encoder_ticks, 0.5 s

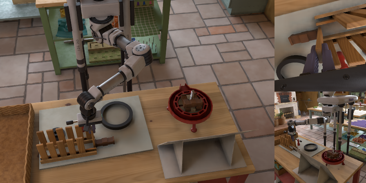R joints -34 102 96 94 79 83 -61, 769 -116 151, 1 0 -100, 5 -100 0, 9. Torso joints 676. Base. Camera 1698 -50 1439, -66 11 -74, 16 99 0
1657,3211,3139,3119,2942,2997,1352,9,676,0,0,2048

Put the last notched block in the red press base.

1639,3212,3138,3127,2942,2998,1362,0,676,0,0,2048
